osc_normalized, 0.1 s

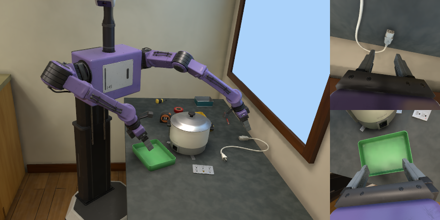R 413 -65 105, 15 48 -87, 95 -30 0, 94. L 655 497 96, 33 38 -87, -77 64 -2, 56. Base. Camera 1248 -929 877, -58 69 -44, 74 67 8

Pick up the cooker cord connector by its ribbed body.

[0.000, 0.000, 0.000, -0.003, 0.000, 0.004, -1.00, 0.000, 0.000, 0.000, 0.000, 0.000, 0.000, -0.19, 0.000, 0.000, 0.000]
